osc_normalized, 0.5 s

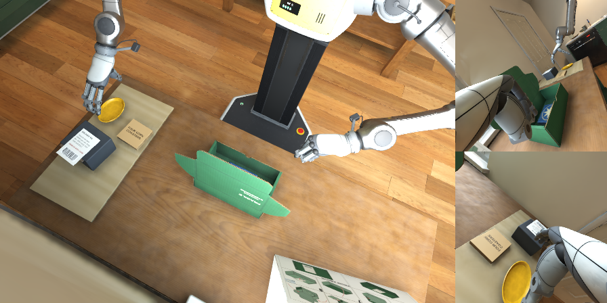R 586 -467 118, 4 0 -100, 100 8 4, 104, tips 7 -27 125, 25 129 124, 7 129 125, -11 130 121. L 502 187 161, 29 -41 -87, -50 71 -50, 0, tips 22 -47 87, 19 -51 134, 7 -47 81, -11 -43 71. Base. Camera 1013 119 989, -44 -14 -88, -45 89 9

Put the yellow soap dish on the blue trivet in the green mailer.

[-0.004, -0.061, -0.109, 0.000, -0.003, -0.096, -1.00, 0.000, 0.000, 0.000, 0.000, 0.000, 0.000, 0.000, 0.000, 0.000, 0.000, 0.000, 0.000, 0.000, 0.000, 0.000, 0.000, 0.000, 0.000, 1.00, 0.000, 0.000, 0.000, 0.000, 0.000, 0.000, 0.000, 0.000, 0.000, 0.000, 0.000, 0.000, 0.000, 0.000, 0.000]
